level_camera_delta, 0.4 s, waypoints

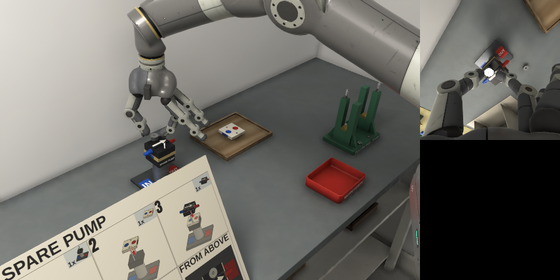R -122 647 971, -1 100 0, 99 1 -11, 24, tips 0 -25 176, 30 125 157, 0 23 178, -30 123 158. Base. Camera 803, 2 57 82, 100 -3 0

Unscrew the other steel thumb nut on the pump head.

R499504499500591499500t500500500i500500500m500500501r500502498 B500500500
